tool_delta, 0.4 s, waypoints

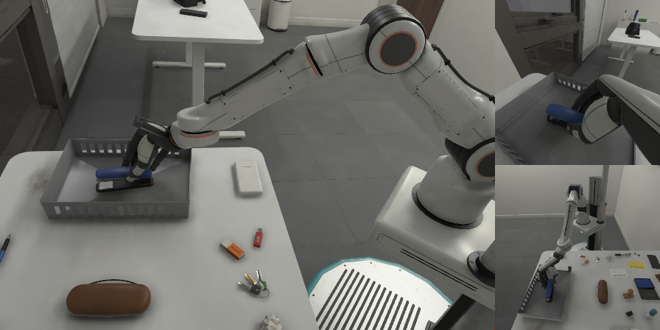R -250 645 742, -50 85 -17, -30 1 95, 29, tips 22 39 176, 30 90 178, 6 90 177, -18 87 173, -39 87 155. Camera 1451, 6 63 78, 100 -10 0

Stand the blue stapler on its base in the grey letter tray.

R497500502500500500501t500499500i500502500m500502500r500501500l500501500
